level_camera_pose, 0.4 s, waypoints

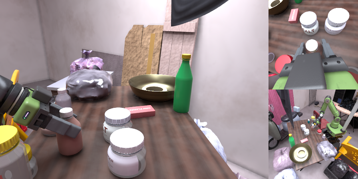R -154 239 404, 72 62 32, 41 0 -91, 58. Camera 1014, 0 34 94, 100 -1 0
R462560351572562532541500409058

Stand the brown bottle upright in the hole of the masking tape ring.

R464550366572561533541500409053
